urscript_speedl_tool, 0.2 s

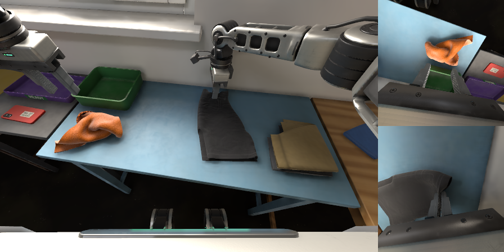R 101 388 430, 0 100 -8, 0 8 100, 5. L -317 237 286, 1 100 10, -100 0 8, 50. Base. Head 0 54. Camera 1229, 0 81 58, 100 0 0

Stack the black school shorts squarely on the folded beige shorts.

speedl(in_tool([-0.001, -0.043, -0.082, -0.01, 0.00, -0.02]), a=5) # right
rq_move(255) # right
speedl(in_tool([0.000, 0.000, 0.000, 0.00, 0.00, 0.00]), a=5) # left
rq_move(138) # left
set_base([0.000, 0.000, 0.00])
set_head([0.00, 0.00])
